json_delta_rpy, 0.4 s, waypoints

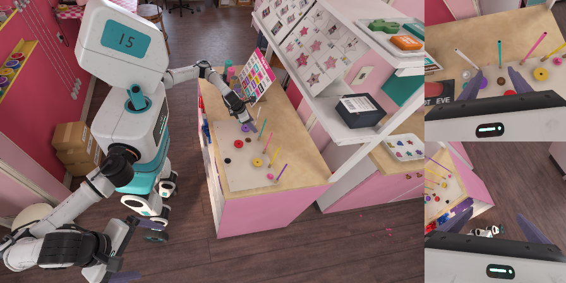R 211 -466 1191, 42 19 -89, -33 -88 -34, 128. L 575 246 990, 56 14 -82, 24 -97 0, 74. Base. Camera 378 -573 1878, -2 61 -80, 100 9 4

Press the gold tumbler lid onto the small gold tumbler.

{"right": {"position": {"x": -0.2, "y": -0.1, "z": -0.2}}, "left": {"position": {"x": 38.3, "y": -152.8, "z": -48.3}, "rotation": {"roll": -0.2, "pitch": 0.1, "yaw": 3.1}}}
